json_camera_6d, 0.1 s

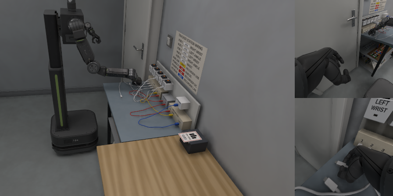R -104 -124 1902, -32 54 78, 86 -17 48, 3, tips 15 27 90, 15 48 92, 6 38 53, -9 36 47, -18 35 43. L -517 -549 2193, -5 100 -4, -99 -6 -10, 11, tips 14 -23 90, 14 -56 91, 5 -36 62, -9 -34 56, -18 -33 50. Base. Camera 843, 10 -86 -49
{"right": {"position": [-0.104, -0.124, 1.902], "rotation": [-0.395, -0.822, 0.411, 0.861, -0.174, 0.479], "gripper": 0.003, "thumb": [0.015, 0.027, 0.090], "index": [0.015, 0.048, 0.092], "middle": [0.006, 0.038, 0.053], "ring": [-0.009, 0.036, 0.047], "little": [-0.018, 0.035, 0.043]}, "left": {"position": [-0.517, -0.549, 2.193], "rotation": [0.103, -0.032, -0.994, -0.993, -0.057, -0.102], "gripper": 0.011, "thumb": [0.014, -0.023, 0.090], "index": [0.014, -0.056, 0.091], "middle": [0.005, -0.036, 0.062], "ring": [-0.009, -0.034, 0.056], "little": [-0.018, -0.033, 0.050]}, "base": [0.000, 0.000, 0.000]}

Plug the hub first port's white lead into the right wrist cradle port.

{"right": {"position": [-0.097, -0.139, 1.889], "rotation": [-0.281, -0.843, 0.459, 0.925, -0.109, 0.365], "gripper": 0.000, "thumb": [0.016, 0.038, 0.085], "index": [0.017, 0.037, 0.086], "middle": [0.006, 0.037, 0.053], "ring": [-0.009, 0.036, 0.046], "little": [-0.018, 0.035, 0.043]}, "left": {"position": [-0.517, -0.549, 2.193], "rotation": [0.103, -0.033, -0.994, -0.993, -0.057, -0.101], "gripper": 0.010, "thumb": [0.014, -0.023, 0.090], "index": [0.014, -0.056, 0.091], "middle": [0.005, -0.036, 0.062], "ring": [-0.009, -0.034, 0.056], "little": [-0.018, -0.033, 0.050]}, "base": [0.000, 0.000, 0.000]}
